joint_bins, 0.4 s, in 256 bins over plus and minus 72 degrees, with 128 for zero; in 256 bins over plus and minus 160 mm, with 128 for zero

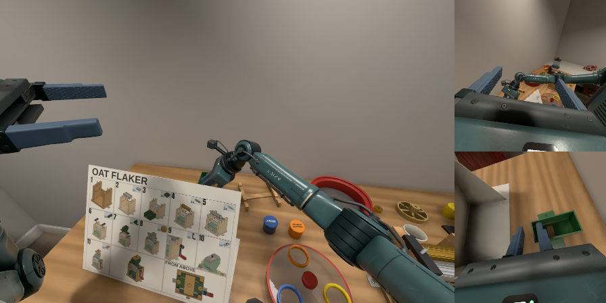R joints 62 -2 -58 57 -102 66 -45, 543 154 1008, 1 70 -72, 100 -3 -1, 26. L joints 32 37 36 137 -74 88 -4, 328 232 1353, 55 -83 -7, -83 -54 -12, 110. Torso joints 489. Base. Camera 117 12 1436, 82 11 -56, 14 -99 0

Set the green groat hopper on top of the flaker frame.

125 127 129 125 127 126 124 60 128 128 128 128 128 128 128 255 128 128 128 128
